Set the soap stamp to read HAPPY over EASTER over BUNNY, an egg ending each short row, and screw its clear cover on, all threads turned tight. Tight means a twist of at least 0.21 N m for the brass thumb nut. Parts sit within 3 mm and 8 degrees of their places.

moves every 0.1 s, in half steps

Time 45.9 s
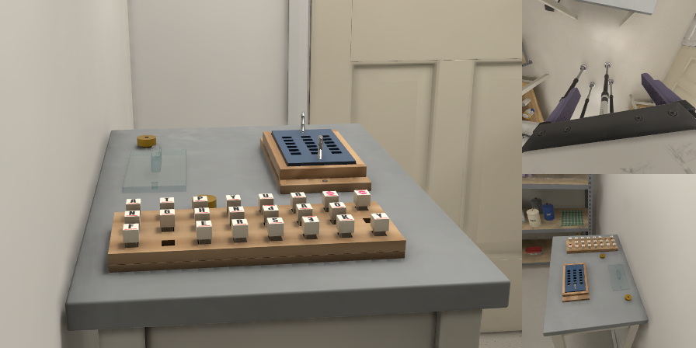C517 R583501535500600499453501588110e589464447

hold
B504501500
B515502500
B530505500
B544507500
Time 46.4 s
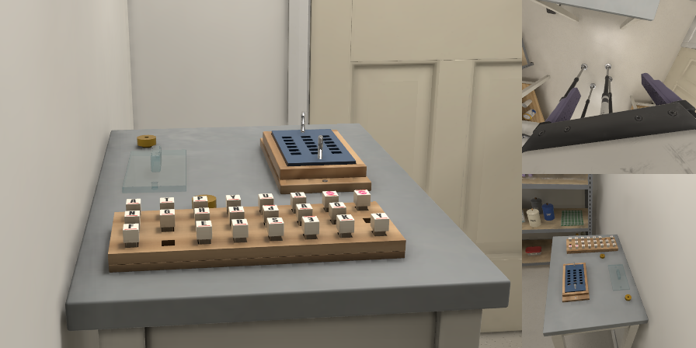C517 R577501530500600499453501588110e584464444

B555509500
B561510500
B562510500
B559510500
B551508501
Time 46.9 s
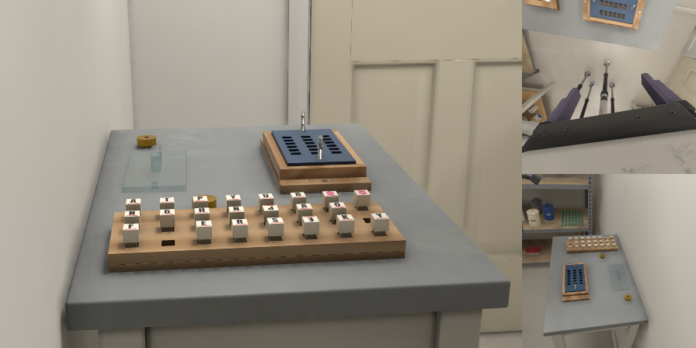C517 R552501511500600499453501588110e561464425

B540506501
B526504500
B512502499
hold
hold
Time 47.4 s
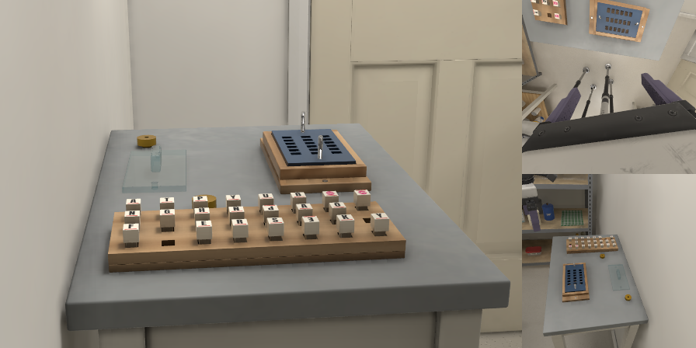C517 R545501505500600499453501588110e551464418

hold
hold
hold
hold
hold
R487510477500494500460
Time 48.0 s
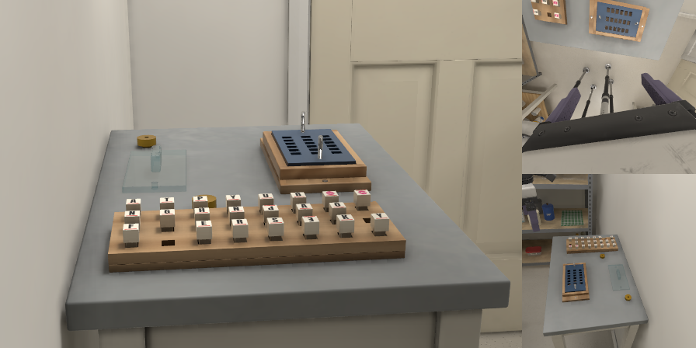C517 R545501505500600499453501588110e551464418

R472522453500486500460
R457534426500474500460
R447542410500464500500
R442550400500456500500
R440552398500452500460
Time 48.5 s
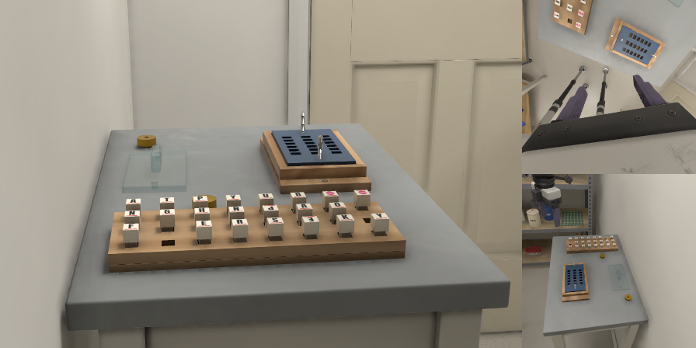C517 R533511485501600500430501571076e560473403

R440554398500448500460
R440554398498446502460
R440556400498444502460
R442558402500442502460
R442562402500442500468
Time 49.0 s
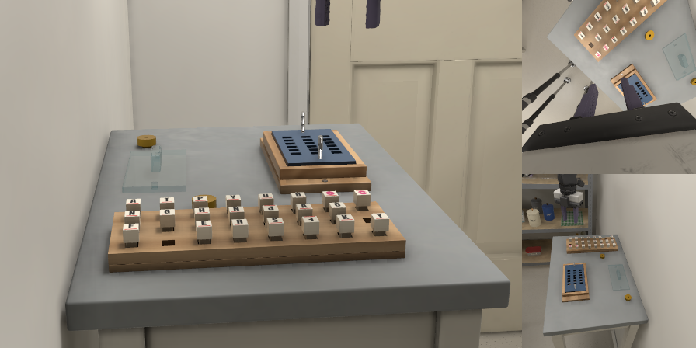C517 R519524462501600500406501534042e574481391

R442564402500444500500
R444568404500444500500
R445572408498446502500
R445574410498450502500
R447576416498454502500
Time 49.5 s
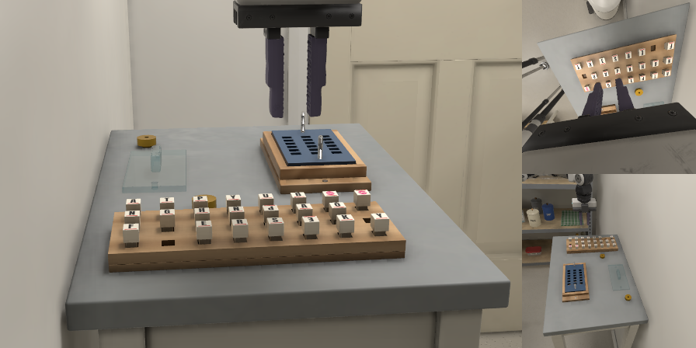C517 R503543435501600500402501482024e579489386

R455572426500462500500
R464564439500470500500
R474548457500480502500
R481534473498488502500
R490518488
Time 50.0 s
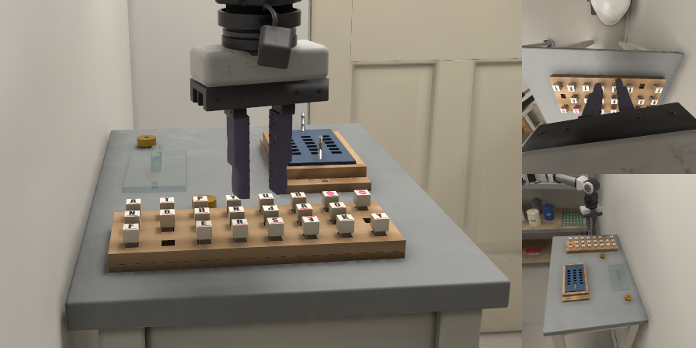C517 R496556423500600500407500463024e579496385

hold
hold
hold
R500500500
R502500504500504500500
R507500520500526500500
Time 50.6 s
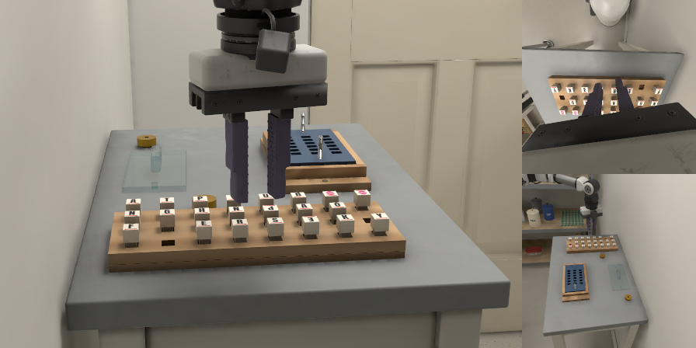C517 R496557423500600500406500465024e578497385

R515500539500552500500
R518500549500572500500
R518500547500578500500
R516498543500580500500
R516498541500580500500
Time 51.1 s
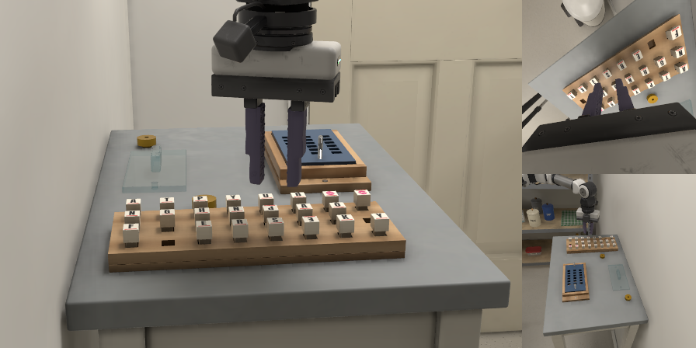C517 R500557434500600500404500528024e577497386

R514500541500580500500
R515502539500580500500
R515502539500580500500
R516502541500580500500
R516506543500578500500
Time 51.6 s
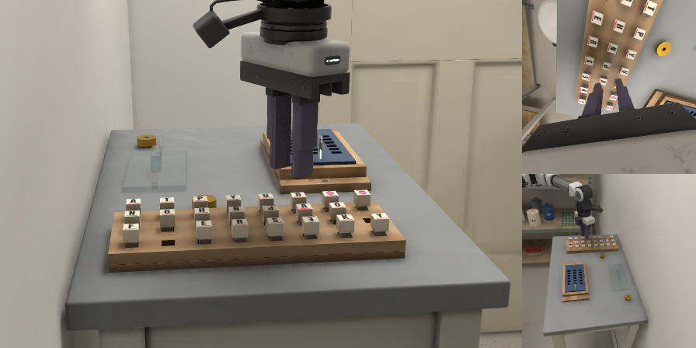C517 R505557444500600500445500584024e575499387

R516514541500576500500
R513526533500566500500
R509532522500552500500
R504524510500530500500
hold
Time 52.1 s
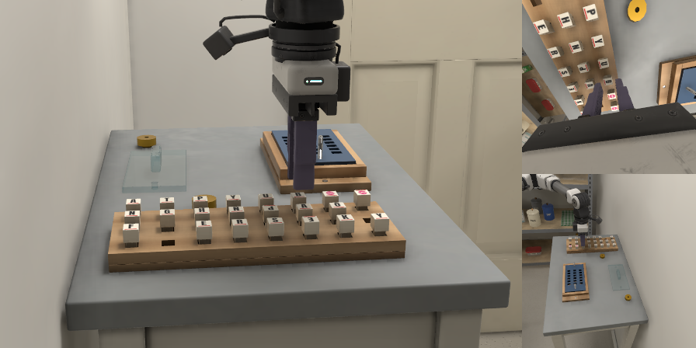C517 R507563450500600500487500599024e572502388

hold
R500500500
R500502500
R502512500
R502520498
R502522498
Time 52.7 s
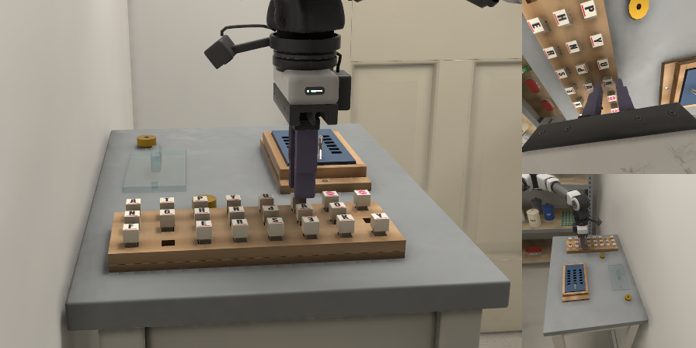C517 R507565450500600500487500599024e573503387

R500518498500502500476
R500510500
hold
hold
hold
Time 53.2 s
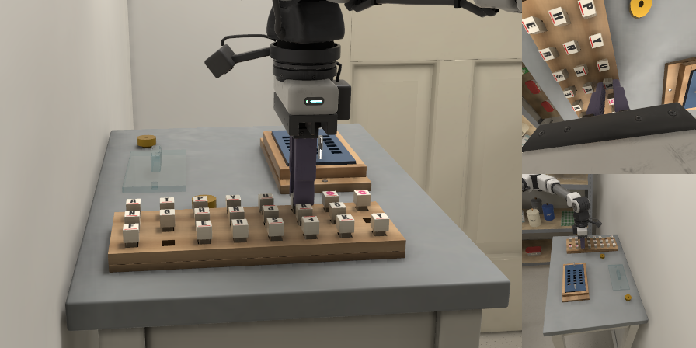C517 R507567450500600500488500599015e573504387

hold
R500496500
R500472500500498500500
R502444504500492500500
R507430526500468500500
R514434553500444498500
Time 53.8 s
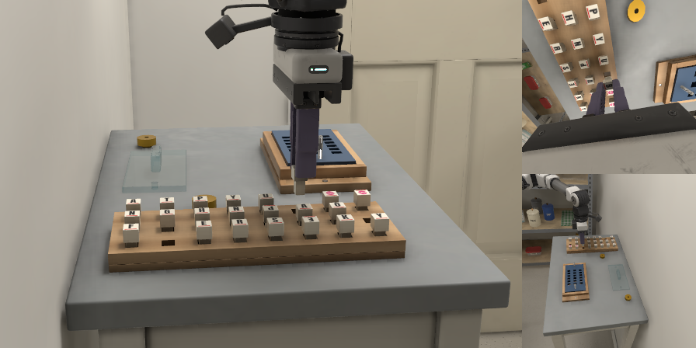C517 R507560451500600500484500599015e572499388

R517456571500430498500
R521478575500428500500e461480525
R521494575502428500500e461490525
R519500573502426500500e459482530
R519502573502426498500e459478532
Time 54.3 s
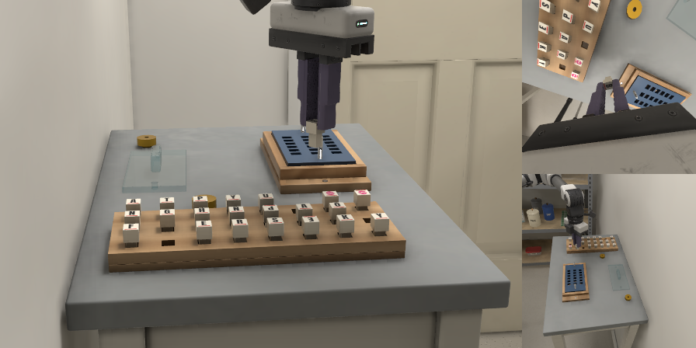C517 R513552470500600500425500567015e562493394

R519500573502426500500e457478538
R521498575502426500500
R521500579500428500500
R523504581500432500500
R521508579502438500500
